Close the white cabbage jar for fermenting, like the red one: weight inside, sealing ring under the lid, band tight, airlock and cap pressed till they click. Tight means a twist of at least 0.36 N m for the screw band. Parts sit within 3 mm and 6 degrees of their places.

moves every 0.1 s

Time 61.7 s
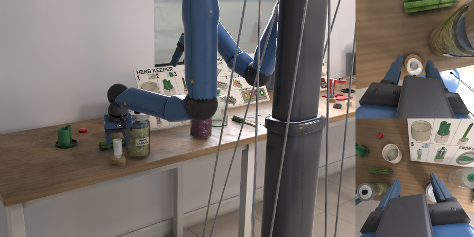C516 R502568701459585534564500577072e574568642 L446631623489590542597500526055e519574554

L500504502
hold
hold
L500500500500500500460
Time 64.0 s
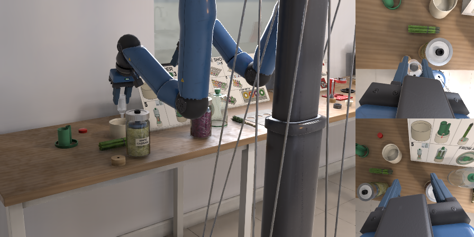C516 R502568701459585534564500577072e574568642 L451589631480591537589500546031e511574559

L524473538
L526488541
L521504533501500500500
L513513521501499500500
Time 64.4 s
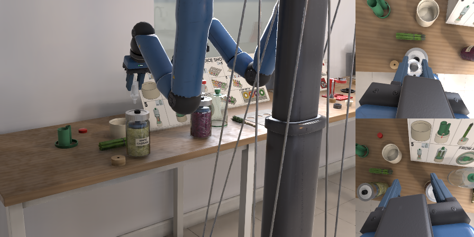C516 R502568701459585534564500577072e574567642 L461583647479590538588500548031e507574568

L506511509501499500500
hold
L500501499
hold
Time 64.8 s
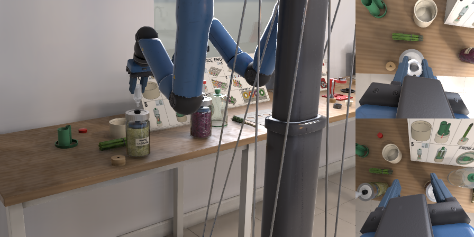C516 R502568701459585534564500577072e574567642 L462586650479590538587500548031e508574567

hold
L499503499501500501500
L499506498
L499508498501500500500
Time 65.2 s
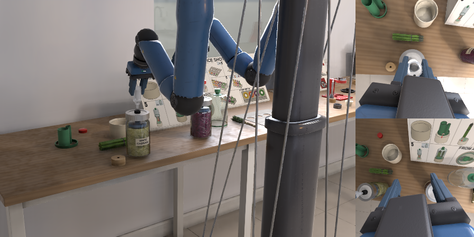C516 R502568701459585534564500577072e574568642 L462588649478589539587500548031e509574566

L500510499501500500500
L500512500
L500512500
L500511500
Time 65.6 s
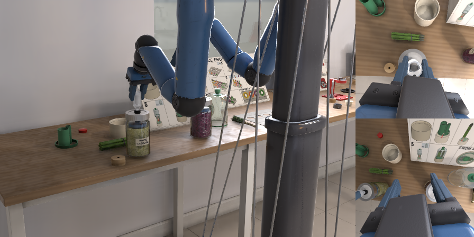C516 R502568701459585534564500577072e574567642 L462593649478589540588500548031e510574563

L500510500
L500510500
L500512500
hold
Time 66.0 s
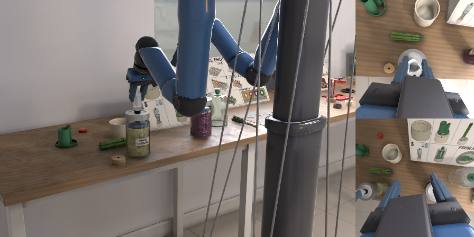C516 R503567701459585534564500577072e575567642 L462594649478589540587500549031e510574563

hold
L500506500
L500501499499500500517
R499500501 L500500499
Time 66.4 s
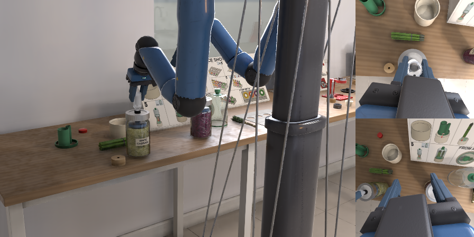C516 R502568701459585534564500577072e575568642 L462594649478589540587500549031e510574563

hold
hold
hold
hold
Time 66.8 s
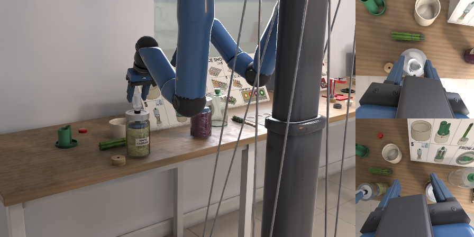C516 R502568701459585534564500577072e575568642 L462594649478589539587500549048e510574563

hold
L500499501
hold
hold
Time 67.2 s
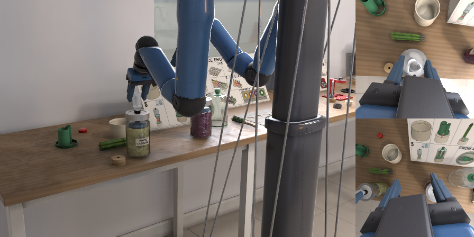C516 R502568701459585534564500577072e575568642 L462594649478589539587500549048e510574563

hold
L500488499
L499476500
L495471501500499500500
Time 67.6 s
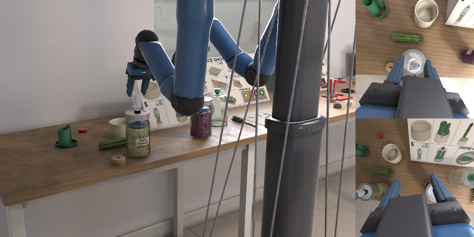C516 R502568701459585534564500577072e575568642 L461587649478589540587500549048e509574565

L488470503501498500512
L471477506501494500500
L453486509502491501500
L445497511502490502500
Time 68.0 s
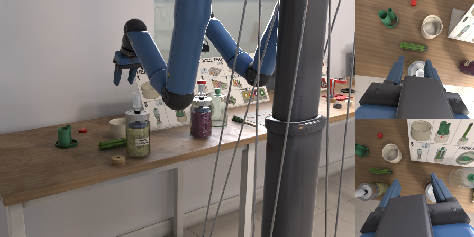C516 R502568701459585534564500577072e575568642 L446578652473588539582500557056e502572574

L446506510502491502500
L459515507502493501500
L475518505501495501500
L489512502
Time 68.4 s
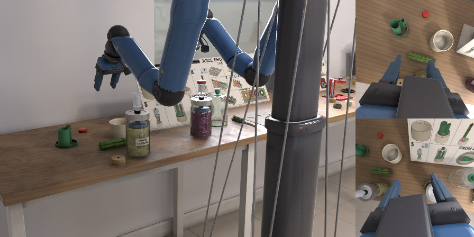C516 R502568701459585534564500577072e575568642 L430584655469587538576499565060e495570579

L497504500
hold
hold
hold
B503506495
